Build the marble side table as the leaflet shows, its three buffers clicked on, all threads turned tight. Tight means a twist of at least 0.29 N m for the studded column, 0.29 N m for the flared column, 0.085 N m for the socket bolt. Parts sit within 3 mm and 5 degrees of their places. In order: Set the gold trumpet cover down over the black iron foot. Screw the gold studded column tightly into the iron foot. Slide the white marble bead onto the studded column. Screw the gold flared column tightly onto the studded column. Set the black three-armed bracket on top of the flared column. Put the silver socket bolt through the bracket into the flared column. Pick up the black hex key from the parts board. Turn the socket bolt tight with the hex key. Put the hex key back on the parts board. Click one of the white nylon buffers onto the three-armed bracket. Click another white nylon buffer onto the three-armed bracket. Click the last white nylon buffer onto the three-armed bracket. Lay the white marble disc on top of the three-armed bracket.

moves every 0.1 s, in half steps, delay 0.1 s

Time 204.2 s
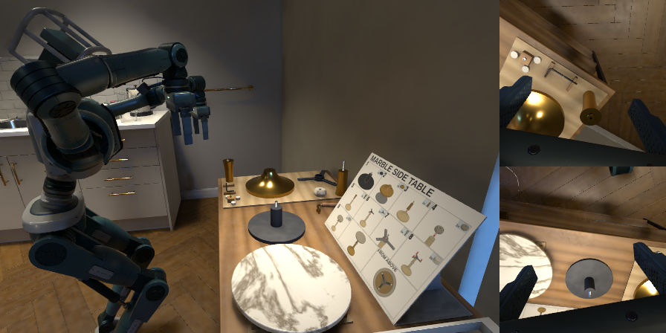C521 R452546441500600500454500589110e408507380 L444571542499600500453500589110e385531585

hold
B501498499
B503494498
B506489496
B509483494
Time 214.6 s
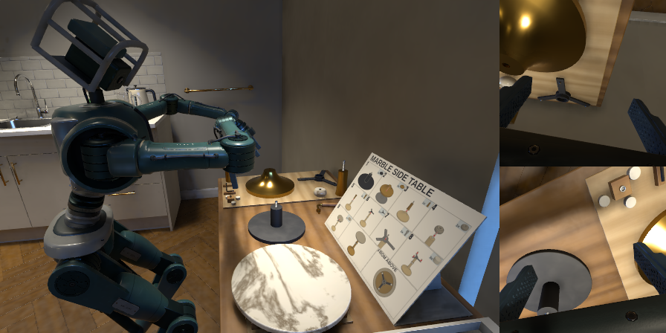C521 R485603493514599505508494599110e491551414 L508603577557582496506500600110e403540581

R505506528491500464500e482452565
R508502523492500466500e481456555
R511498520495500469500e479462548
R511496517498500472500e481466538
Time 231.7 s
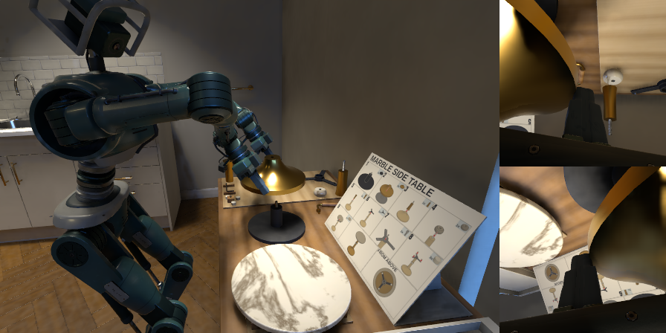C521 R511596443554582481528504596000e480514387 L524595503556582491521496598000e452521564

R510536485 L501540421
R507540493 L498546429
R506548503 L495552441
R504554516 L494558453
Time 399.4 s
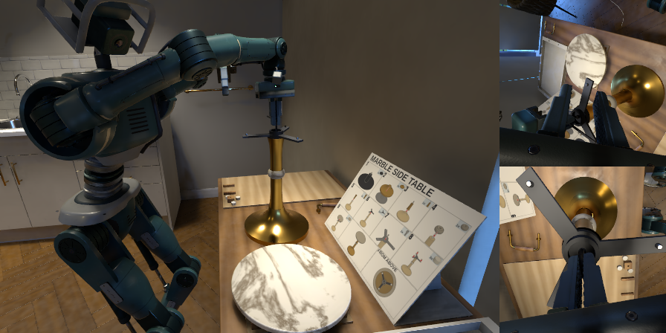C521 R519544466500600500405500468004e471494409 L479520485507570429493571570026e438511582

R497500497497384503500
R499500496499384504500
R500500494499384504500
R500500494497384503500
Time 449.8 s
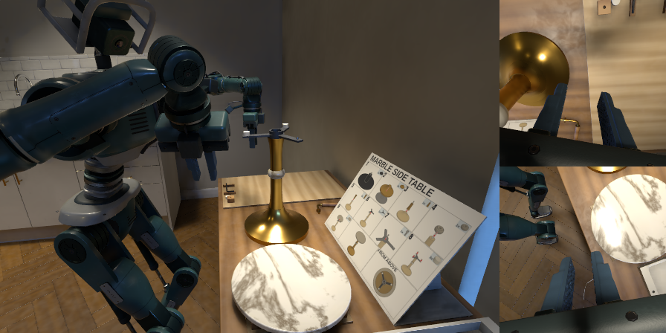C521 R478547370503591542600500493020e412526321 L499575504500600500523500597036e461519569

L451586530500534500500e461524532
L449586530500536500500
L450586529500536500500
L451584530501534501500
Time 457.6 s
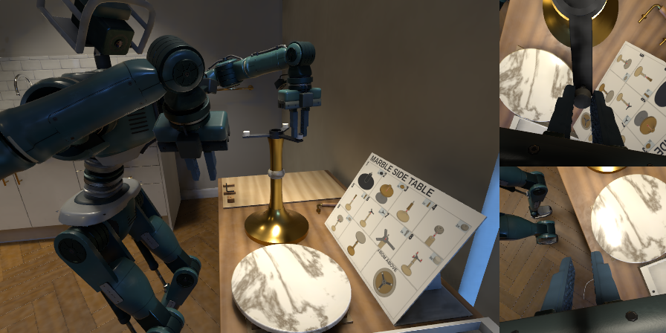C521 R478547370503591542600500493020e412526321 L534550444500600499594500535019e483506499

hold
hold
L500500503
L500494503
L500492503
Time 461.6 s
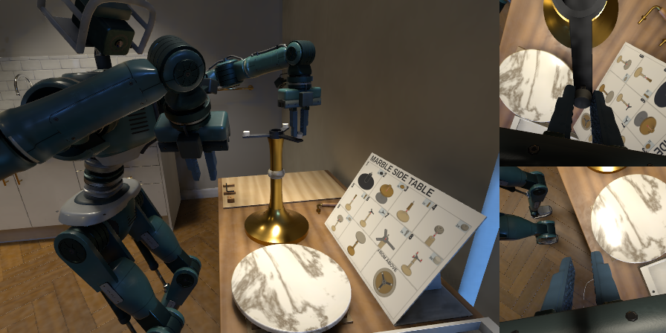C521 R478547370503591542600500493020e412526321 L534549445500600500594500535019e483506499

L500510500
hold
L500510500
Le499494501
hold
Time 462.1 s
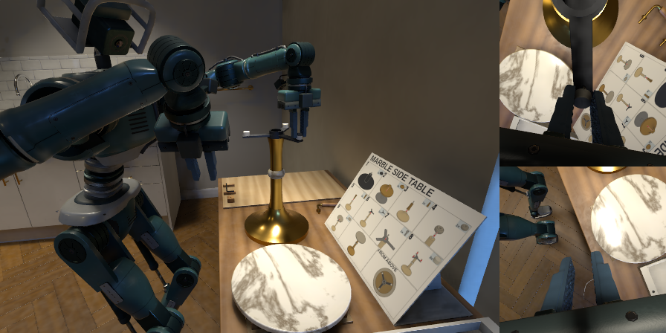C521 R478547370503591542600500493020e412526321 L534550445500600500594500535019e483505499

hold
L499502501
L500496503
L503492503
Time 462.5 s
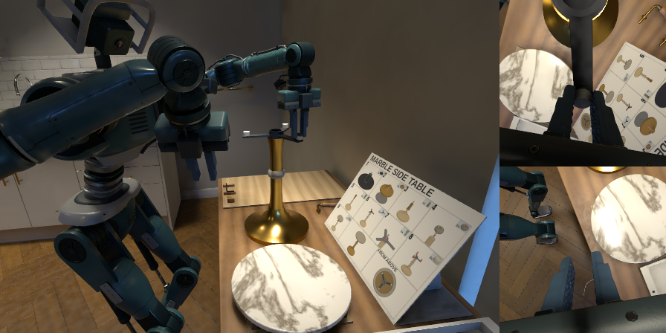C521 R478547370503591542600500493020e412526321 L533550445500600500594500535019e483505500

L504492501
L503500500
L501508499
L500512500
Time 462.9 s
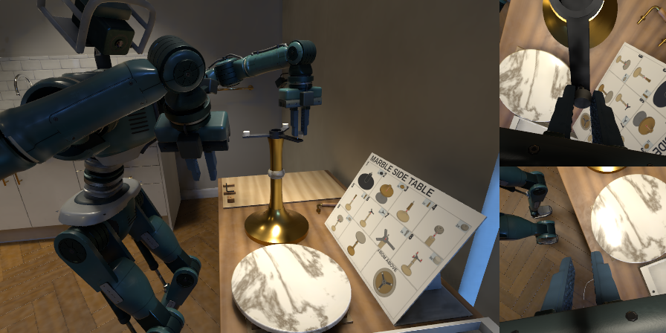C521 R478547370503591542600500493020e412526321 L534549445500600500594500535019e483505499

L500510500
hold
hold
L500502500
L500496500
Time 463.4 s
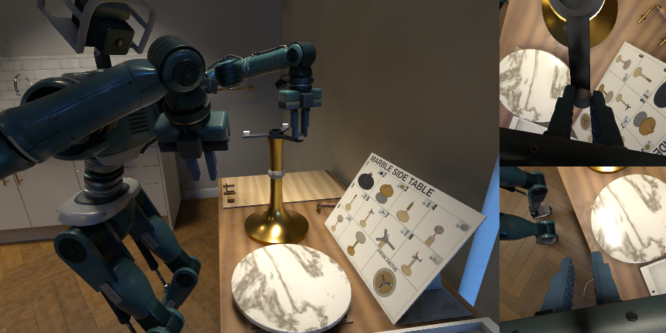C521 R478547370503591542600500493020e412526321 L534550445500600500594500535019e483505499

L499492501
L496492501
L494500500
L497508500
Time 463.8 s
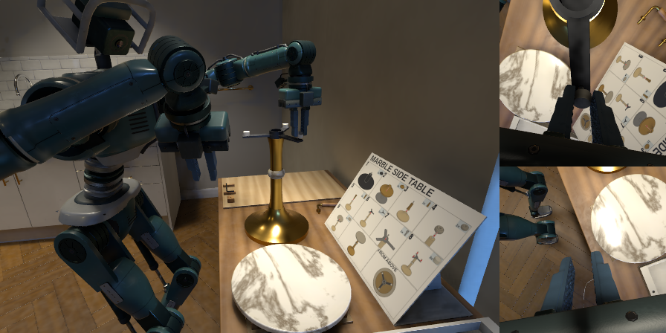C521 R478547370503591542600500493020e412526321 L534549445500600500594500535019e483505500

L499512501
L500510500
L500510500
hold
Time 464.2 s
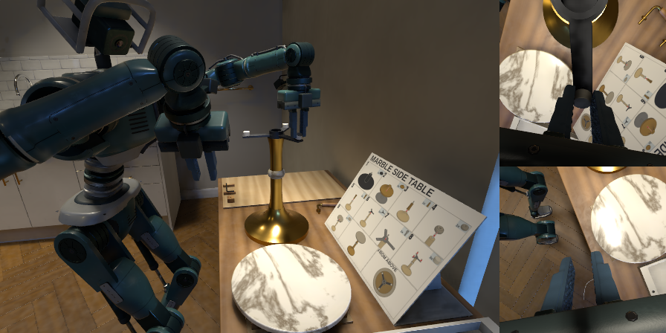C521 R478547370503591542600500493020e412525321 L533550445500600500594500535019e483505500

hold
L500502500
L501496501
L503492503
L504492501
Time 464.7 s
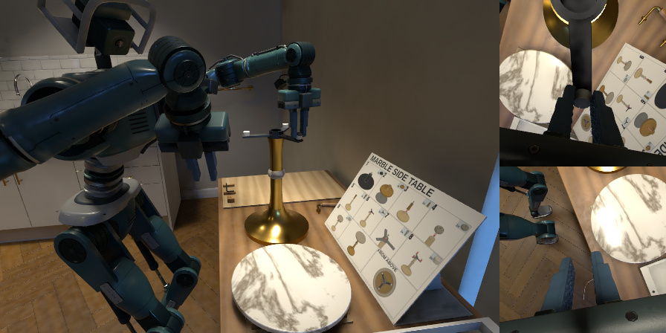C521 R478547370503591542600500493020e412526321 L534549445500600500594500535019e483505500

L504502501
L503510500
L500512500
L500510500
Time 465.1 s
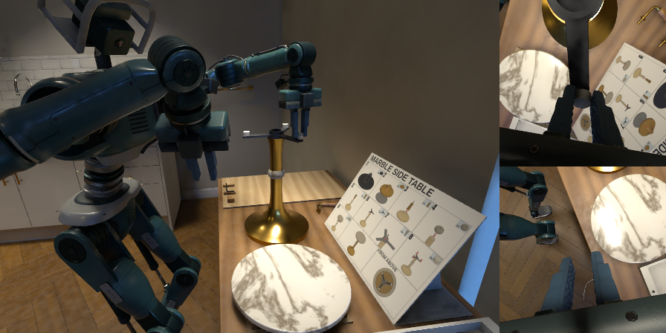C521 R478547370503591542600500493020e412526321 L534550445500600500594500535019e483506499

hold
hold
L500504500
L500496500
L500494497
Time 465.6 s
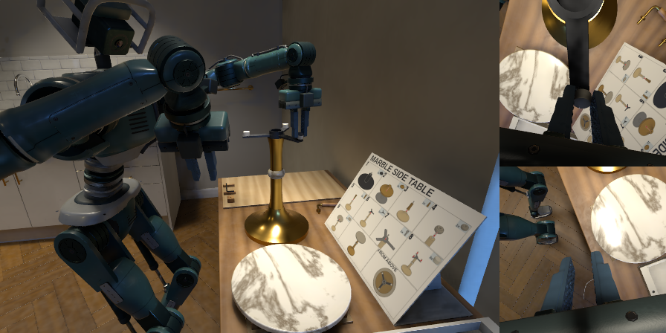C521 R478548370503591542600500493020e412526321 L534550445500600500594500535019e483506499

L501494496
L501502496
L501508499
L500510500
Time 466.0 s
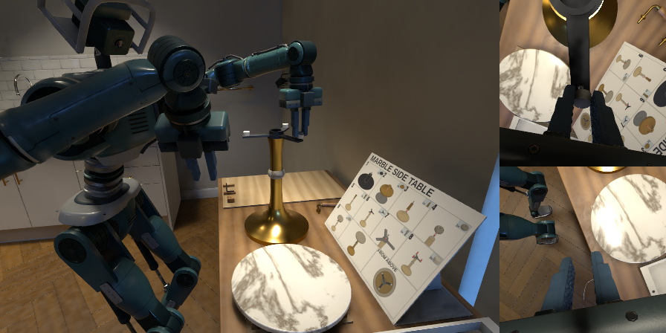C521 R478547370503591542600500493020e412526321 L534550445500600500594500535019e483506498

L500510500
hold
hold
L500500500
L500494500
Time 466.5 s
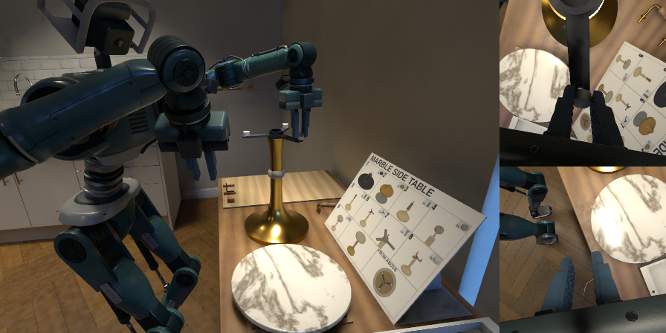C521 R478547370503591542600500493020e412525321 L534550445500600500594500535019e483506499

L497492497
L494494497
L496500499
L499508501
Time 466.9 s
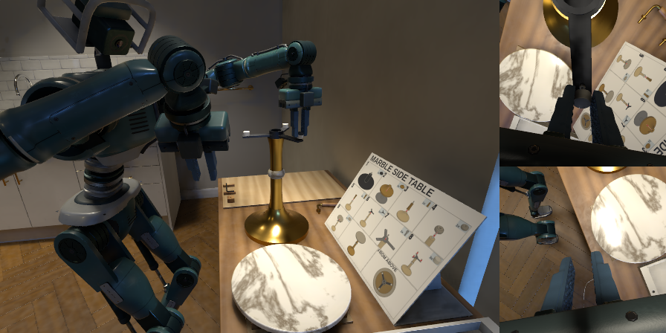C521 R478547370503591542600500493020e412526321 L534549444500600500594500535019e483505498

L500512500
L500510500
hold
L500508500
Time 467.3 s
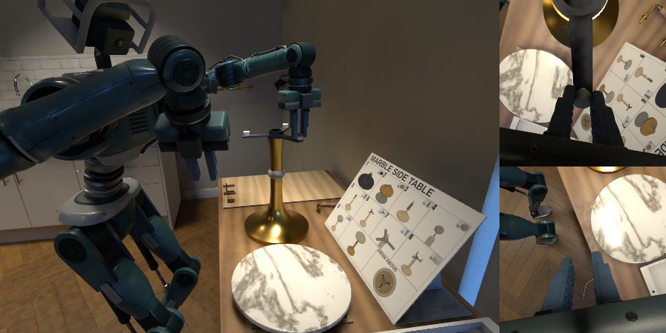C521 R478547370503591542600500493020e412525321 L534550444500600500594500535019e483506499

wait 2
L500500500
L500494500
L500492503
L498494507
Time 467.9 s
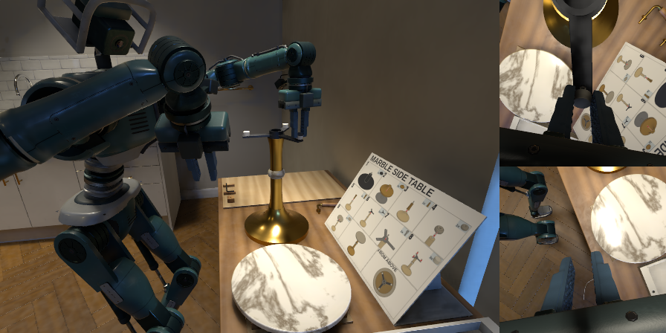C521 R478547370503591542600500493020e412526321 L534549445500600500594500535019e483506499

L498500507
L501508504
L501512501
L500510500
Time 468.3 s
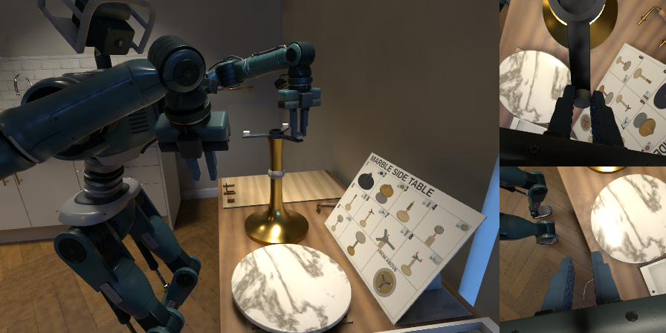C521 R478547370503591542600500493020e412525321 L534550446500600500594500535019e483506500

hold
hold
L500504500
L500498500
L501494496
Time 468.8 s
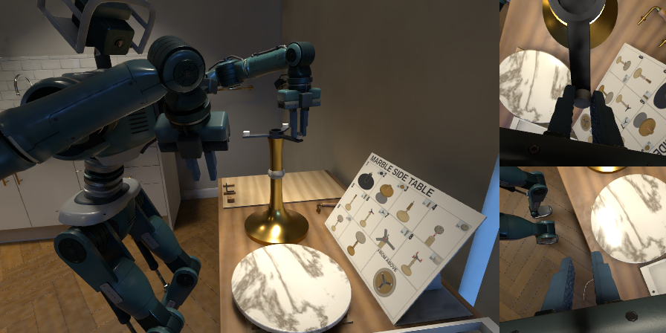C521 R478547370503591542600500493020e412526321 L534550446500600500594500535019e483506501

L503494492
L503502492
L503508494
L501512499
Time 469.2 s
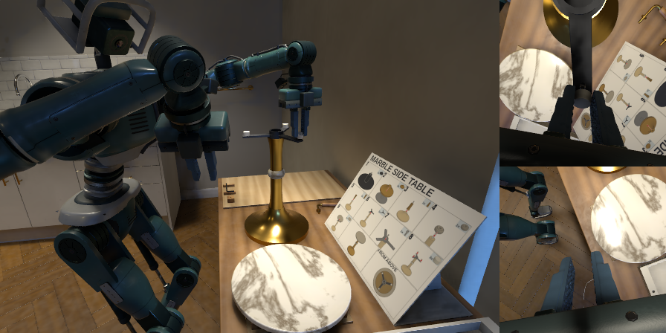C521 R478547370503591542600500493020e412526321 L534550444500600500594500535019e483506498

L500510500
hold
hold
L500498500
L499492501
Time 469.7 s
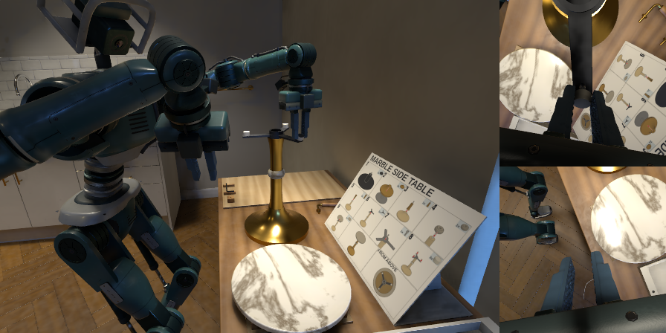C521 R478547370503591542600500493020e412525321 L534550444500600500594500535019e483507498

L497490503
L494494503
L494502503e500492508
L496508501
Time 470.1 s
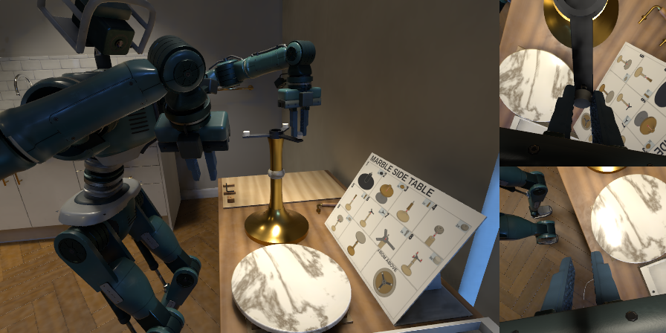C521 R478547370503591542600500493020e412526321 L533549445500600500594500535019e483505499

L499510501
L500510500
hold
hold
L500502500
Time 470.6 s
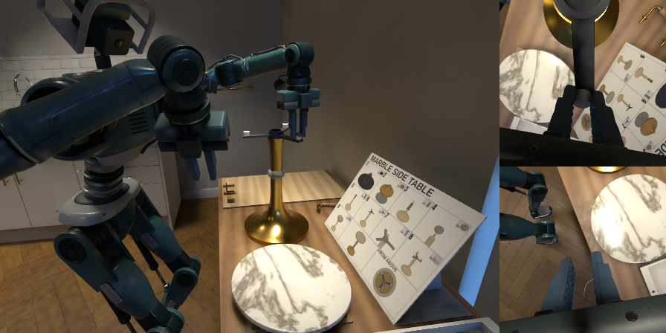C521 R478547370503591542600500493020e412526321 L533550445500600500594500535019e483505500

L503496500
L506492503
L508492503
L507502502
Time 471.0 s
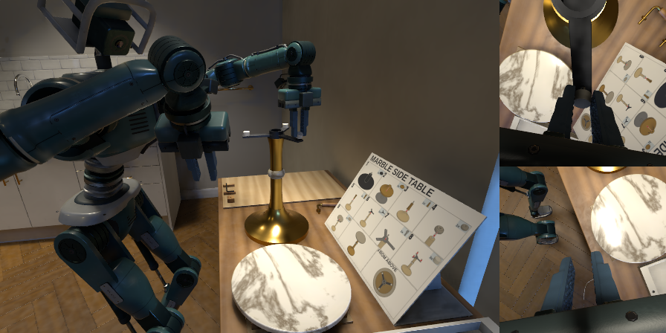C521 R478547370503591542600500493020e412526321 L534549445500600500594500535019e483505499

L504510501
L501512501
L501508501
L500508500
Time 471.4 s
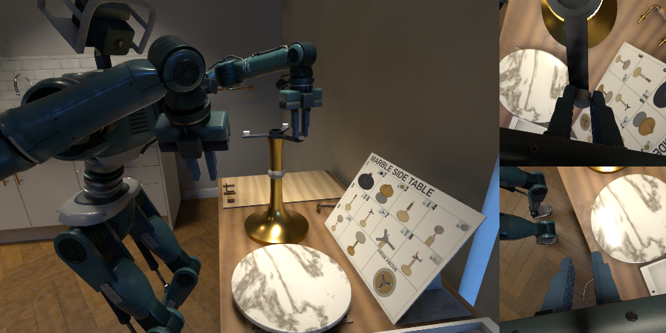C521 R478547370503591542600500493020e412526321 L535550445500600499594500535019e483506499

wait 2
L500502500
L500496500
L500488500
L500484500
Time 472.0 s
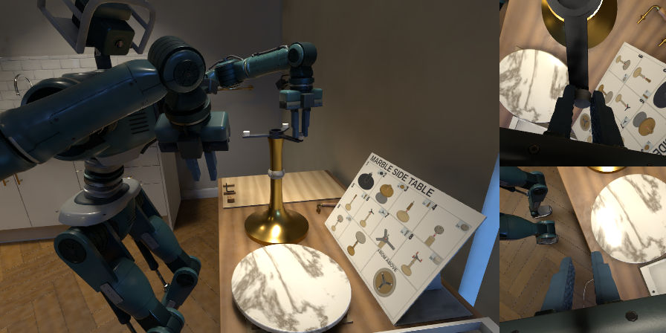C521 R478547370503591542600500493020e412526321 L535550445500600500594500535019e483505498

L500490500
hold
hold
L493500507
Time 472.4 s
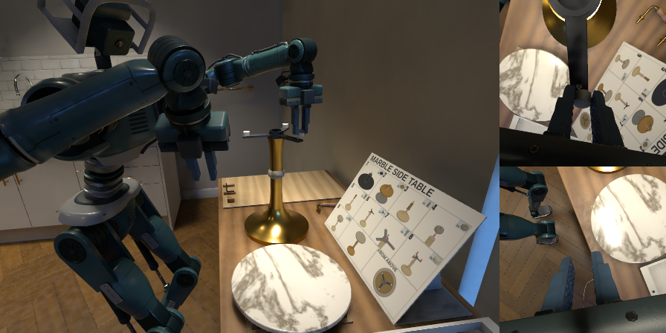C521 R478547370503591542600500493020e412526321 L535548445500600500594500535019e482505498

L484502515
L480504522
L478506524
L484510515
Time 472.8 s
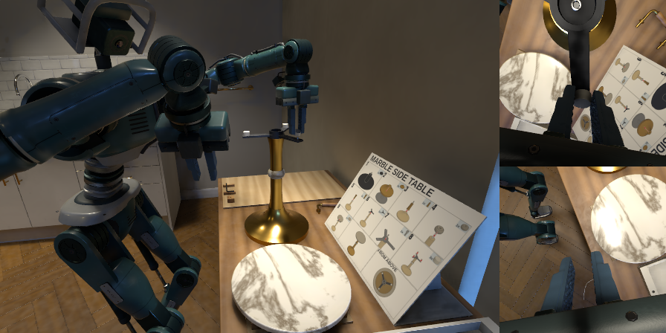C521 R478547370503591542600500493020e412526321 L532548448500600500594500535019e483505505

L491514506
L497514503
L500508503
L499508504
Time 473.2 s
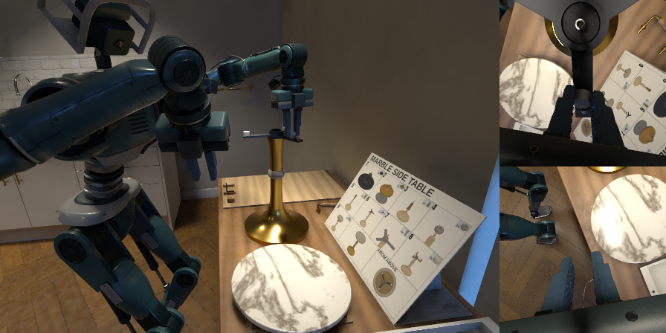C521 R478547370503591542600500493020e412526321 L529550450500600499594500535019e484506510

L500510506
L498512507
L500512506
L500510506
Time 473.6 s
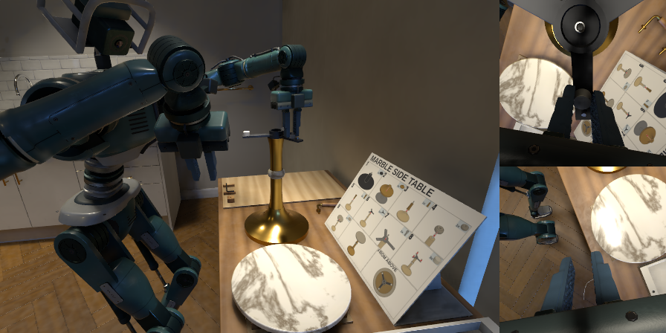C521 R478547370503591542600500493020e412526321 L529551451500600499594500535019e484506511

L500510506
hold
hold
L501502504
L503494503
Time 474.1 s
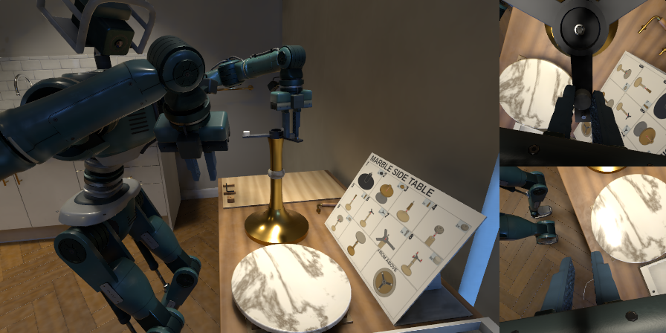C521 R478547370503591542600500493020e412526321 L529551451500600499594500535019e484506511

L506486494
L509480483
L514486478
L516498476
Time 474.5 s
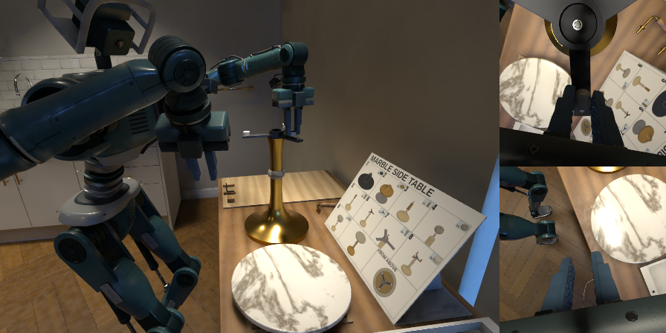C521 R478547370503591542600500493020e412526321 L531548449500600500594500535019e483505506

L510508485
L506514494e500500492
L504512499
L501508499
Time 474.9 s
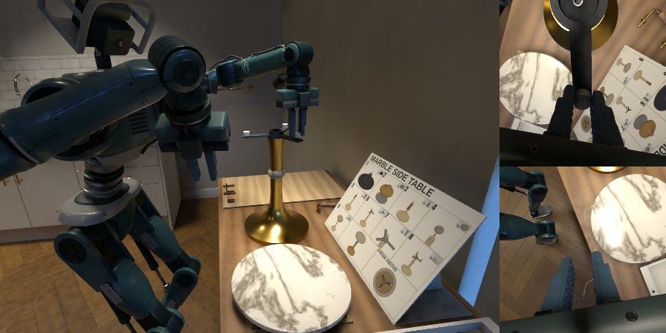C521 R478547370503591542600500493020e412526321 L533550447500600500594500535019e483505502

L500506500
hold
hold
L500504500
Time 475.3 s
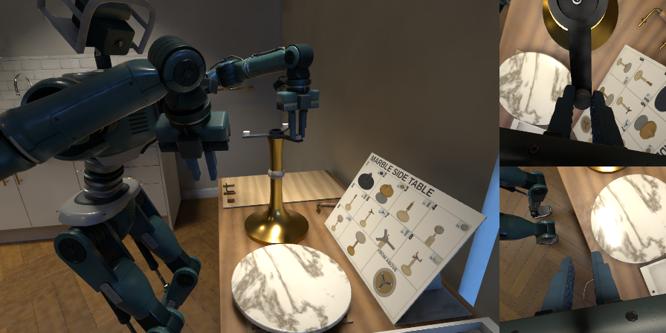C521 R478547370503591542600500493020e412526321 L533551446500600500594500535019e483506502

L500506500
L500510500
L500516500
L500518500
L500520500
hold
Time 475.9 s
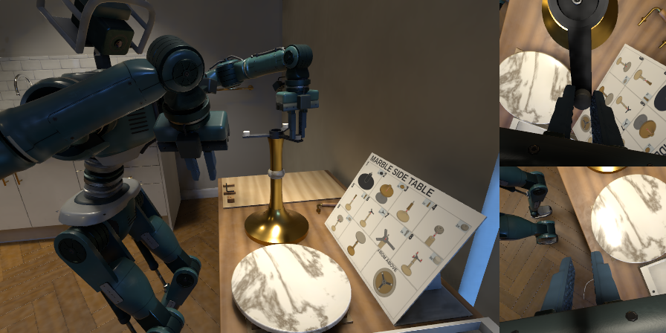C521 R478547370503591542600500493020e412526321 L533551446501600499594500535019e483506503

hold
L500512500
L500508500
L500502500
L500498500
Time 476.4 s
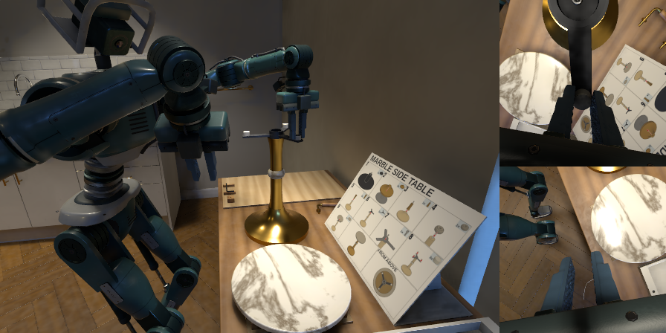C521 R478547370503591542600500493020e412526321 L533551446500600500594500535019e483506503

L500496500
hold
hold
L500500500
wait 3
R496512490500500500540 L500498500500500500517
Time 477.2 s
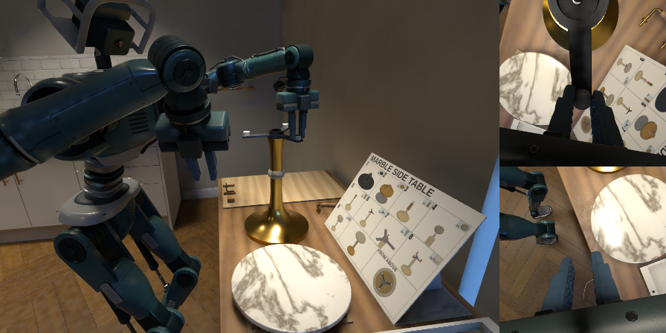C521 R478547370503591542600500493020e412526321 L533551446500600500594500535019e483506503

R492526480500500500540
R485544464500500500540 L500498500
R480558450500500500540 L500498500
R477570442500498500540 L500492500
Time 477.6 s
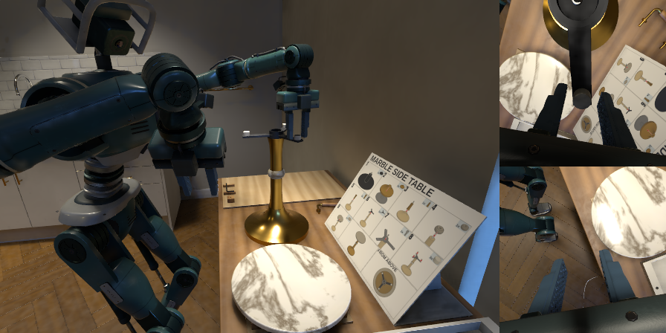C521 R476555364503591542600500493042e407525320 L533551447500600500594500535036e483506503

R476576437500498500540 L497482497
R474578436500500500540 L483470488499502499500
R473574437500500500535 L466462480496504499540
R474574439 L447468468493506498540
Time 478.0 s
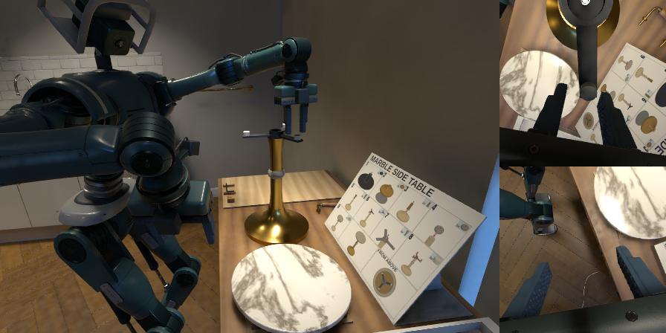C521 R470571350503591542600500493078e395521320 L530546445501600499594500534036e483504502

R476576437500500500500 L433486457492508500540
R474578436 L429512452492510500540e501502516
R476576437500498500500 L431540455489510500540e505514520
R477572442 L437562458489510500533e508528517
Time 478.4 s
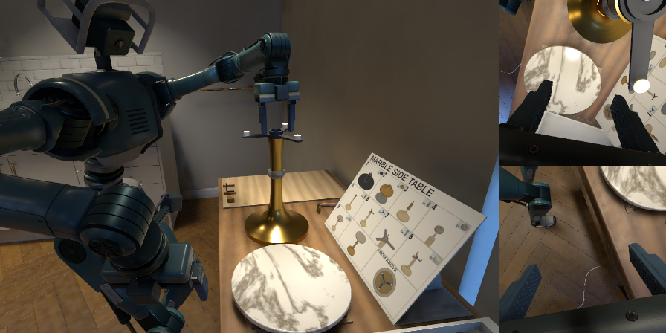C521 R464588335503591542600500494100e391519320 L516545435501600492596501528072e483502506

R480564447 L443574461489510500500e510536510
R484548460 L443582461489510500500
R489530474 L440580461490510498500
R496514487 L440578461490510498500
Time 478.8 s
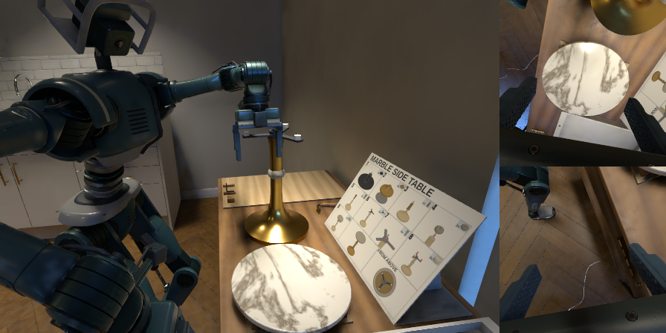C521 R460601325503591542600500494100e393521320 L500564425501599483598502519100e485512509

L443578461489510500500
L443580461487510498500
L441580462487510498500e502540487
L440578461490510498500
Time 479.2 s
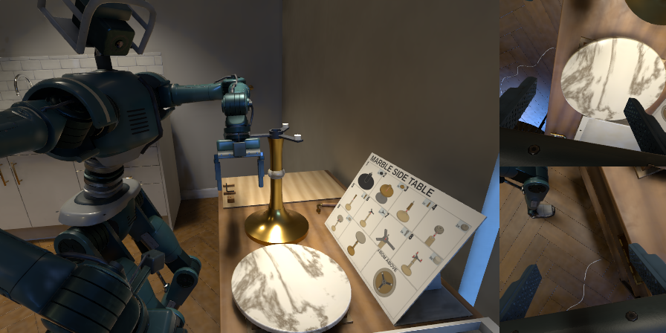C521 R460602324503591542600500494100e393521320 L489579418501597475599502513100e486520507

L440580461490510498500
R500502500501500501500 L443578461489510500500
L441578462489510500500
L441580462489510497500
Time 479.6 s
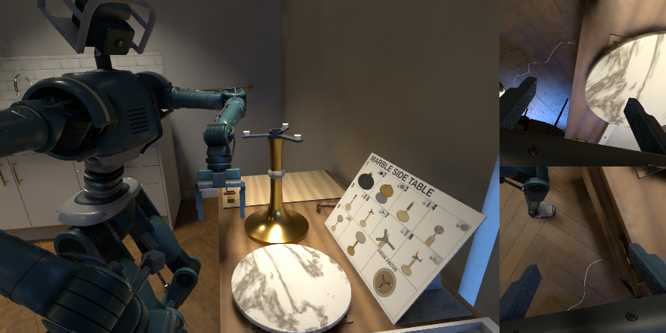C521 R460602324502591542600500494100e393521320 L474599408499594467600502504100e484533500

L441576462489510497500e486546466
L444574462490510498500
L451566467490508498500
L461550477493506498500
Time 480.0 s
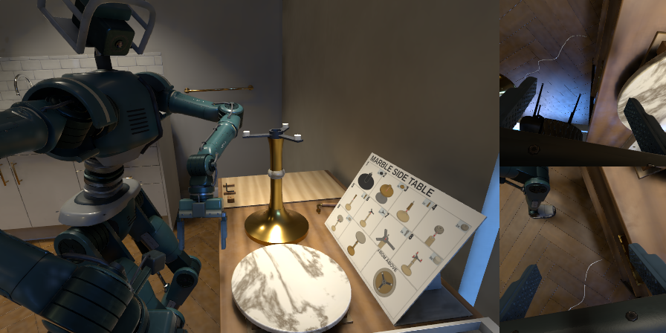C521 R460602324502591542600500494100e393522320 L463614401498592461600501497100e482541494

L476532487496504499500
L489516494
L497504497
hold
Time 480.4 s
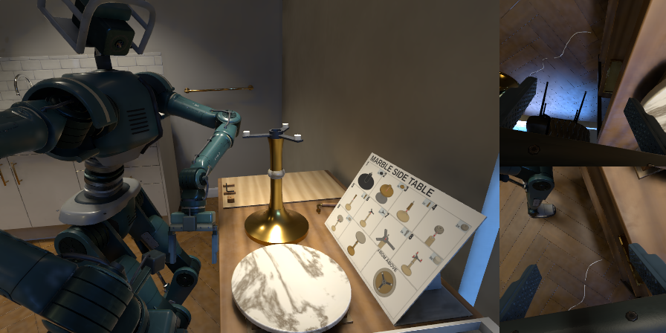C521 R460602324502591542600500494100e393522320 L458620398498591458600500495100e479548490

hold
hold
B499498505
B498494512
B496490521
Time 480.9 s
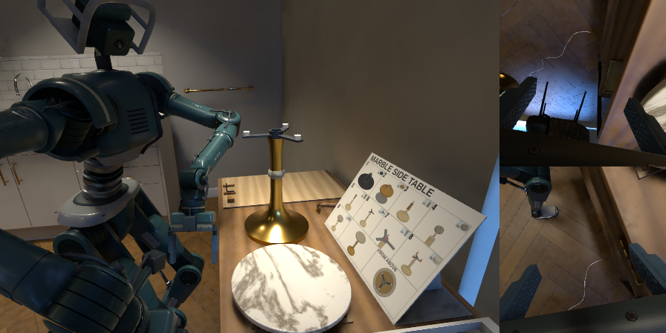C521 R461602324502591542600500495100e395522319 L459620398499591458600500496100e478548491

B495485530
B494481539
B493478546
B492475552
